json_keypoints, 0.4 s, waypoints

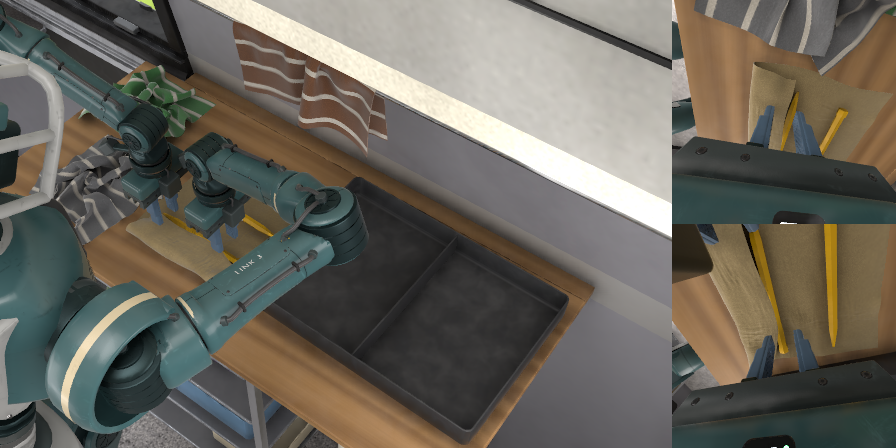R 414 -23 48, 3 0 -100, 100 -1 3, 28. L 396 101 50, 2 0 -100, 100 -1 2, 28. Base. Camera -255 -763 1290, 51 38 -78, 60 -80 0
{"right": {"points": [410.7, -23.2, 168.1, 390.5, -22.7, 47.4, 438.5, -23.1, 48.9]}, "left": {"points": [393.2, 100.6, 169.9, 419.8, 100.6, 50.5, 372.1, 100.9, 49.4]}, "base": [0.0, 0.0, 0.000]}

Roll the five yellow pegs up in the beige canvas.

{"right": {"points": [449.6, -24.5, 168.3, 429.8, -24.0, 46.6, 486.7, -24.6, 50.7]}, "left": {"points": [444.2, 101.0, 170.4, 478.6, 101.3, 52.0, 422.0, 101.7, 49.1]}, "base": [-0.1, -0.1, 0.000]}
